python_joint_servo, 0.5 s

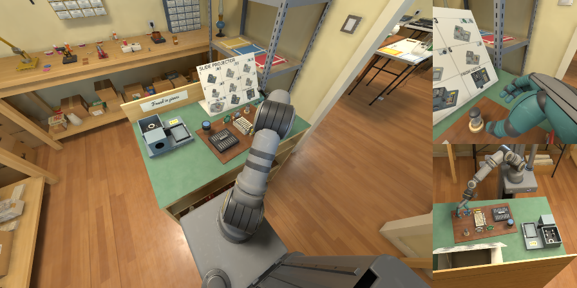R joints 52 36 -2 83 61 20 -17, 490 -446 136, 62 18 -76, 28 -96 1, 44, tips 13 11 105, 20 67 105, 5 68 105. Torso joints 536. Base. Camera 5 119 641, 53 -31 -79, -51 -86 0
arm.servo_j([0.914, 0.623, -0.043, 1.446, 1.057, 0.356, -0.293])
arm.gripper.move(0.044)
arm.move_thumb(0.013, 0.011, 0.105)
arm.move_index(0.020, 0.067, 0.105)
arm.move_middle(0.005, 0.068, 0.105)
torso.move(0.536)
base.move(0.000, 0.000, 0.000)

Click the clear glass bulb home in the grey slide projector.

arm.servo_j([0.790, 0.777, -0.128, 1.286, 0.969, 0.323, -0.125])
arm.move_index(0.020, 0.068, 0.105)
arm.move_middle(0.005, 0.067, 0.105)
